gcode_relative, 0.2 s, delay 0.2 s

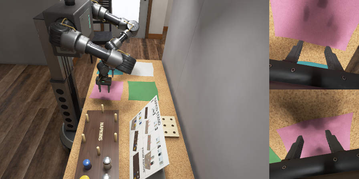R 256 -130 71, 0 0 -100, -100 0 0, 56. L 255 73 71, 0 0 -100, -100 -1 0, 56. Base. Camera 489 -1098 934, 0 76 -65, 100 5 6

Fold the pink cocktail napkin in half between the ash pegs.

T1 G91 G1 X0.4 Y-0.9 Z-15.2
T2 G91 G1 X0.1 Y-0.5 Z-15.2
